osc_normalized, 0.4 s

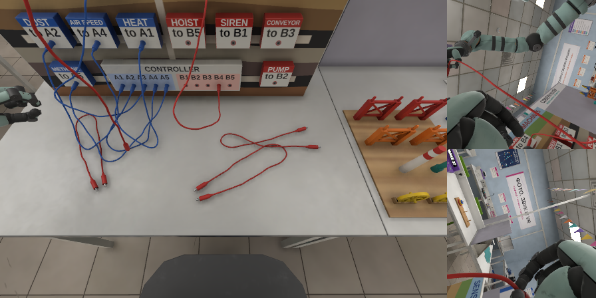R 459 169 616, 49 43 -75, -1 87 49, 0, tips 15 32 90, 17 45 91, 5 37 53. L 409 309 261, 54 -67 -51, 3 62 -79, 7, tips 15 -26 90, 15 -54 91, 6 -37 63. Base. Head 0 46. Camera 177 3 502, 52 0 -85, 0 -100 0

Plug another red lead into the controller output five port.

[-0.051, 0.234, 0.008, 0.000, 0.000, 0.000, 1.00, -0.004, -0.004, 0.006, 0.002, 0.010, 0.012, 0.000, 0.000, 0.000, 0.000, 0.000, 0.000, 0.000, 0.000, 0.000, 0.82, 0.000, 0.000, 0.000, 0.000, 0.000, 0.000, 0.000, 0.000, 0.000, 0.000, 0.000, 0.000, 0.000, 0.000]
